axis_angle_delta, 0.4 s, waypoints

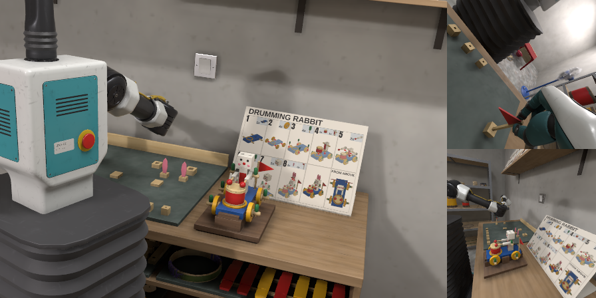R 395 -392 116, 24 21 -95, -35 93 11, 0, tips 15 37 124, 17 53 126, 6 43 66, -10 40 59, -21 40 53. Base. Camera -891 678 690, 51 -80 -32, -83 -56 9

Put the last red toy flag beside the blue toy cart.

position: 0.0 0.0 2.0; rotation: 0.48 0.27 -0.83 0.9; thumb: 0.1 1.1 -0.3; index: 0.2 -1.0 -0.3; middle: 0.0 0.1 -0.3; ring: -0.1 0.1 -0.1; little: 0.0 0.1 -0.1
base: 0.0 0.0 0.1
